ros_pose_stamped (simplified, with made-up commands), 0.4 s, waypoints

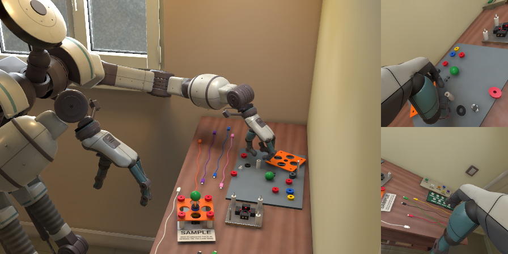R 618 -331 319, 0 0 -100, 100 0 0, 119, tips 21 -14 152, 30 130 154, 6 130 155. L 780 425 54, 0 0 -100, -97 24 0, 13, tips 24 -35 133, 26 -81 136, 9 -55 92. Base. Camera 1216 -1279 1059, -35 82 -45, 92 40 1
right_pose: {position: {x: 0.6181, y: -0.3309, z: 0.3191}, orientation: {x: 0.707, y: 0.707, z: 0.000, w: 0.000}}
right_gripper: {position: 0.1190}
right_thumb: {thumb_x: 0.0213, thumb_y: -0.0135, thumb_z: 0.1519}
right_index: {index_x: 0.0300, index_y: 0.1296, index_z: 0.1536}
right_middle: {middle_x: 0.0057, middle_y: 0.1302, middle_z: 0.1545}
left_pose: {position: {x: 0.7803, y: 0.4248, z: 0.0540}, orientation: {x: -0.617, y: 0.787, z: 0.000, w: 0.001}}
left_gripper: {position: 0.0128}
left_thumb: {thumb_x: 0.0239, thumb_y: -0.0349, thumb_z: 0.1335}
left_index: {index_x: 0.0257, index_y: -0.0815, index_z: 0.1356}
left_middle: {middle_x: 0.0088, middle_y: -0.0547, middle_z: 0.0925}
base: {forward: 0.0000, left: 0.0000, turn_left: 0.000}

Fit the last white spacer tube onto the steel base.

right_pose: {position: {x: 0.6180, y: -0.3309, z: 0.3190}, orientation: {x: 0.707, y: 0.707, z: 0.000, w: 0.000}}
left_pose: {position: {x: 0.7815, y: 0.4247, z: 0.0276}, orientation: {x: -0.617, y: 0.787, z: 0.000, w: 0.001}}
left_gripper: {position: 0.0129}
left_thumb: {thumb_x: 0.0240, thumb_y: -0.0352, thumb_z: 0.1335}
left_index: {index_x: 0.0254, index_y: -0.0810, index_z: 0.1355}
left_middle: {middle_x: 0.0084, middle_y: -0.0544, middle_z: 0.0923}
base: {forward: 0.0000, left: 0.0001, turn_left: 0.000}
